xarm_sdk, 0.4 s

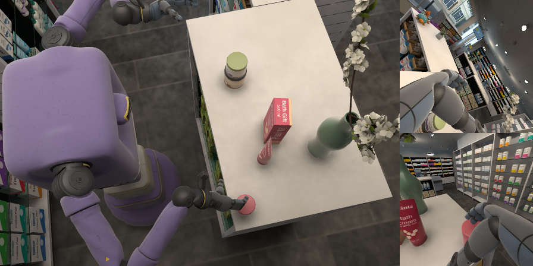R 506 -358 130, 52 42 -75, 63 -78 0, 83, tips 17 -11 104, 26 92 107, 7 92 107. L 471 187 408, 77 -63 9, -62 -73 29, 83, tips 17 11 104, 26 -92 107, 7 -92 107. Camera 386 -513 1266, 5 32 -95, 98 -21 -2
right.set_servo_cartesian([506.0, -357.8, 130.2, -179.9, -41.7, 38.8])
right.set_gripper_position(850)
right.move_thumb(16.7, -10.9, 104.2)
right.move_index(26.3, 91.8, 106.6)
right.move_middle(7.2, 91.8, 106.6)
left.set_servo_cartesian([471.2, 187.2, 408.3, 71.9, -72.6, 68.3])
left.set_gripper_position(850)
left.move_thumb(16.7, 10.8, 104.2)
left.move_index(26.3, -91.7, 106.6)
left.move_middle(7.2, -91.7, 106.6)

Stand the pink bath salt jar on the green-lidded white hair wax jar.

right.set_servo_cartesian([499.7, -392.1, 135.6, -179.8, -41.6, 34.0])
left.set_servo_cartesian([471.3, 187.1, 408.3, 71.8, -72.6, 68.5])
